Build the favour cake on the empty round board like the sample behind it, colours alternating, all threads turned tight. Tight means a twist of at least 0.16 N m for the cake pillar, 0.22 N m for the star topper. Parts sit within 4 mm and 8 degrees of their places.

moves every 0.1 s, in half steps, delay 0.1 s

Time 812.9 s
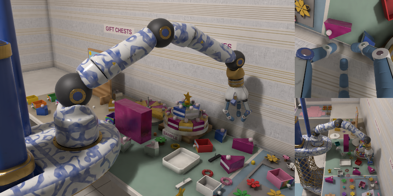C521 R599617496521597506439508579032t500476647i520512647m480512647e510528471

R562548470496478493500
R542534479498490496500
R520516491
R507504498501500499500
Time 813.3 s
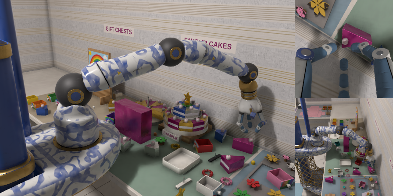C521 R610626490524597507428513568032t500476647i520512647m480512647e519542466

hold
hold
R504516504
R509532508t500501500i499499500
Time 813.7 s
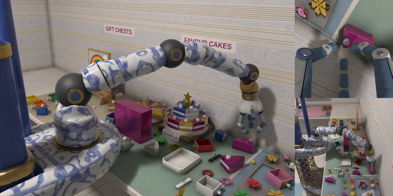C521 R611627490524597507428513568032t500476647i520512647m480512647e520545465

R510546510500500497500t500505498i495497498m505497498
R506546508t500502500i499499500m501499500
R503540506
R501532501t500501501i499499501m500500501
